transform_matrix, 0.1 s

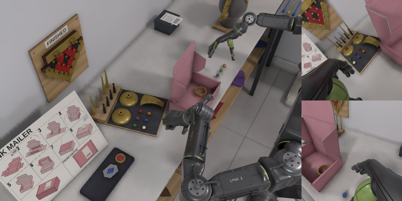R 490 -337 127, -22 50 -84, 96 28 -8, 96, tips 15 -12 123, 21 104 125, 4 106 125, -12 106 122, -28 104 102. L 471 167 134, 0 0 -100, -100 3 0, 60, tips 15 -10 124, 24 -84 125, 7 -84 126, -10 -40 66, -22 -39 60. Base. Camera 146 877 1262, 34 -54 -77, -85 -53 0
right matrix: -0.199 0.956 -0.217 0.490 0.818 0.284 0.501 -0.337 0.540 -0.078 -0.838 0.127; gripper: 0.096; thumb: 0.015 -0.012 0.123; index: 0.021 0.104 0.125; middle: 0.004 0.106 0.125; ring: -0.012 0.106 0.122; little: -0.028 0.104 0.102
left matrix: -0.030 -1.000 0.001 0.471 -1.000 0.030 0.004 0.167 -0.004 -0.001 -1.000 0.134; gripper: 0.060; thumb: 0.015 -0.010 0.124; index: 0.024 -0.084 0.125; middle: 0.007 -0.084 0.126; ring: -0.010 -0.040 0.066; little: -0.022 -0.039 0.060
base: 0.000 0.000 0.000

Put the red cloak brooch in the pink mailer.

right matrix: -0.200 0.955 -0.217 0.490 0.818 0.285 0.500 -0.337 0.539 -0.078 -0.839 0.127; index: 0.021 0.106 0.125; little: -0.028 0.104 0.103
left matrix: -0.064 -0.998 0.007 0.511 -0.998 0.064 0.010 0.218 -0.010 -0.007 -1.000 0.130; little: -0.021 -0.039 0.060
